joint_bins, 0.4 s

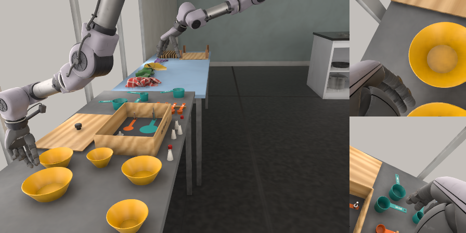R joints -48 60 136 5 -48 57, 311 -368 340, 0 0 -100, 100 0 0, 96, tips 15 -12 123, 26 105 124, 5 106 125, -16 106 122, -40 102 103. L joints 20 8 51 8 -67 -15, 443 348 91, -52 10 -85, -83 14 53, 26, tips 15 -26 124, 22 -67 125, 5 -68 125, -11 -40 66, -27 -38 60. Torso joints 789. Base. Camera -374 808 573, 45 -80 -38, -88 -48 -4

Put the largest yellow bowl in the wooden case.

128 128 128 128 128 128 255 128 128 128 128 128 128 128 128 128 128 128 128 128 128 128 153 126 60 129 170 120 68 128 128 128 128 128 128 128 128 128 128 128 128 128 128 128 128 128 128 128
